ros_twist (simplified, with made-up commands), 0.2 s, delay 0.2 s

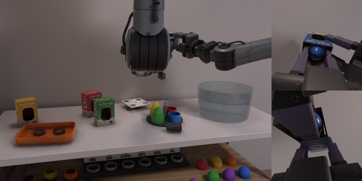R 537 -14 308, 95 28 16, -20 14 97, 48. L 513 42 292, 79 -55 26, -57 -82 0, 40. Base. Camera -522 402 371, 95 -21 -25, -21 -98 0

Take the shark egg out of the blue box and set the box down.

right_twist: {linear: {x: 0.000, y: 0.000, z: 0.000}, angular: {x: 0.00, y: 0.00, z: 0.00}}
right_gripper: {position: 0.044}
left_twist: {linear: {x: -0.058, y: 0.043, z: -0.007}, angular: {x: 0.27, y: 0.37, z: 0.00}}
left_gripper: {position: 0.038}
cmd_vel: {linear: {x: 0.000, y: 0.000}, angular: {z: 0.00}}
